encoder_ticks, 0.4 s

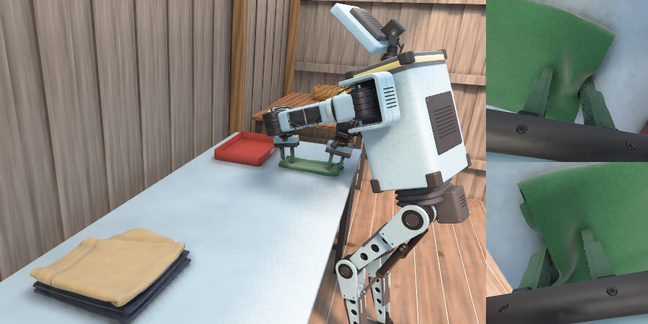R joints 83 20 -96 126 -131 93 -7, 292 -21 18, 12 6 -99, 91 39 14, 34. L joints 92 19 -87 80 81 -84 -6, 490 61 18, -16 -6 -98, 91 38 -17, 33. Torso joints 434. Base. Camera -575 1469 636, 65 -68 -34, -71 -71 4
2987,2271,954,3480,555,3105,1965,34,3097,2261,1057,2962,2966,1094,1975,33,434,0,0,2048

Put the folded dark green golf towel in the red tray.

2987,2272,948,3479,531,3098,1966,22,3091,2259,1061,2956,2978,1089,1971,23,433,0,0,2048
